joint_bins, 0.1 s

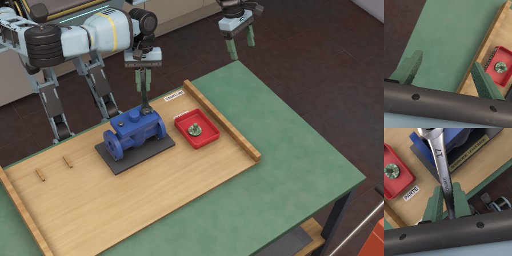R joints 138 -2 -98 99 -90 94 126, 438 50 154, 34 -20 -92, -46 -89 2, 17. L joints 133 67 -85 112 -98 94 59, 519 371 227, 38 11 -92, 26 -97 -1, 80. Torso joints 393. Base. Camera 1468 -558 1341, -52 41 -75, 57 82 5

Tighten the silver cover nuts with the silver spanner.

127 122 127 118 130 131 134 0 128 128 128 128 128 128 128 185 128 128 128 128
